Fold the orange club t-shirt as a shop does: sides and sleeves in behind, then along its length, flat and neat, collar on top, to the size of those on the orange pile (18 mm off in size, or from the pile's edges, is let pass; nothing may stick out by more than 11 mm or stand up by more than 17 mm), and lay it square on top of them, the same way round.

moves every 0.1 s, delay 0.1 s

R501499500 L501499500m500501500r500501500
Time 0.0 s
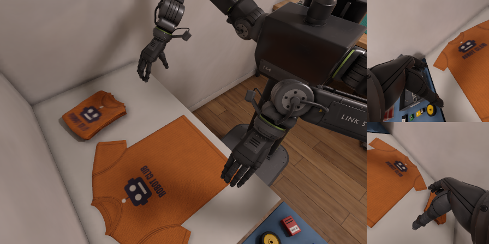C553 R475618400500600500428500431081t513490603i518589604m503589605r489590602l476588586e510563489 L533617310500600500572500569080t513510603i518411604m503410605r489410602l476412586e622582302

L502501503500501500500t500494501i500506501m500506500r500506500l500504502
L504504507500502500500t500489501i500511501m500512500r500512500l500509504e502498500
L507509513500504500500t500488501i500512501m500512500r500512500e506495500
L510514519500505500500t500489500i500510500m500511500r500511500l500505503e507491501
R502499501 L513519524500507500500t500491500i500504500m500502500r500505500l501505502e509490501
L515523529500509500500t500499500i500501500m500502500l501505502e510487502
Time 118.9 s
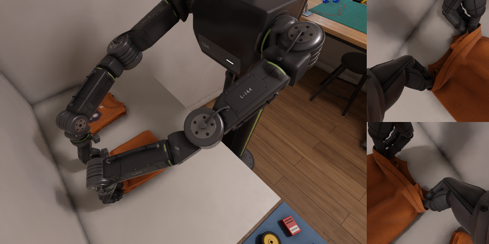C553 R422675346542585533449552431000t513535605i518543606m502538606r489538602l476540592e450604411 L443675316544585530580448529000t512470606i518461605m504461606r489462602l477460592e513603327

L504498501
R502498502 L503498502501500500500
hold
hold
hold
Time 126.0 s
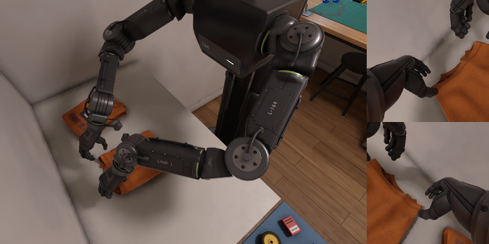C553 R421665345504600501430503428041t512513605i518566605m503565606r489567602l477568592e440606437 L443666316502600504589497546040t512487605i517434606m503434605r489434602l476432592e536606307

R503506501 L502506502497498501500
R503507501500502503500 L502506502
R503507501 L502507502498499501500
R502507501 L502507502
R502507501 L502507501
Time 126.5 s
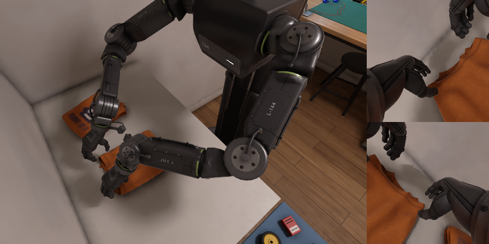C553 R422668346501600501428501430041t512513605i518566605m503565606r489567602l477568592e441608437 L443668317500600500588499548040t512487605i517434606m503434605r489434602l476432592e536608308

R501507502e501501498 L502507501
R501507502e501500498 L501507501
R501507502 L501507501
R501507501 L501507501
R502507501 L502507501
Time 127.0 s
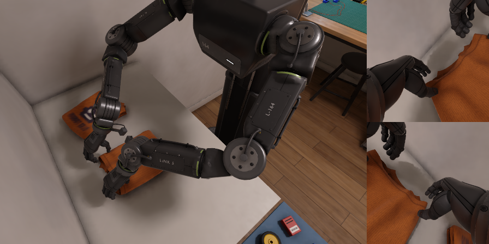C553 R422672346500600501428501430041t512513605i518566605m503565606r489567602l477568592e441609436 L444672317500600500587500548040t512487605i517434606m503434605r489434602l476432592e536609309

R502507500 L502507501
R501507500 L501507501
R501507501 L501507501
R501507501 L501507501e496500502
R501507501 L501507500
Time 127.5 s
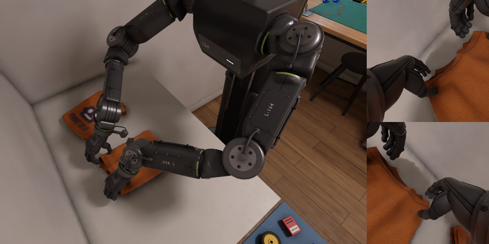C553 R422675346500600501428501430041t512513605i518566605m503565606r489567602l477568592e442610436 L444675317500600500588500548040t512487605i517434606m503434605r489434602l476432592e536611310

R501507500 L501507500
R501507501 L501506500500499500500
R501507501 L501507501
R501507501 L501507501
R501506501 L501506501
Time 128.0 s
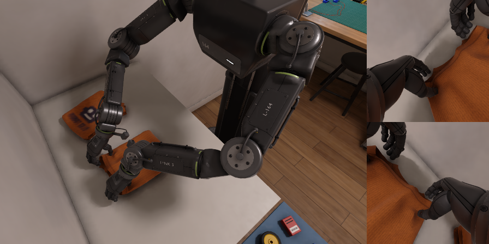C553 R422678346501600501428501430041t512513605i518566605m503565606r489567602l477568592e443611435 L444678317500600500587500549040t512487605i517434606m503434605r489434602l476432592e535611311

R501505500 L501505500
hold
Lt500501499
L501501501
hold
Rt501500499
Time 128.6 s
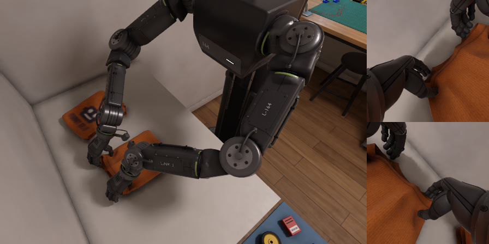C553 R422679346501600501428501430041t512512605i518566605m503565606r489567602l477568592e444612435 L444679317500600500587500549040t512487604i517434606m503434605r489434602l476432592e535612312

hold
R500500501 L501501500
R500501501t501501500 L501502500t501500501
R500502501
R501502500 L501502501
hold
R501502500 L500503500
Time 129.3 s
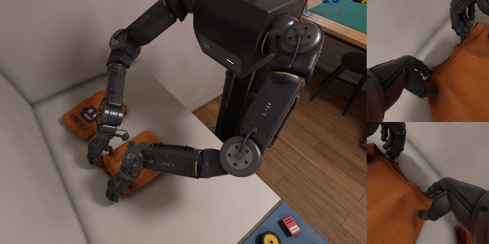C553 R422680346500600501428501430041t513512604i518566605m503565606r489567602l477568592e444612435 L444680317501600500587500549040t513487604i517434606m503434605r489434602l476432592e535612312

L500503500
hold
Rt501502501 Lt501501501
R500503500
hold
Lt501501500
L501503500
R501502501
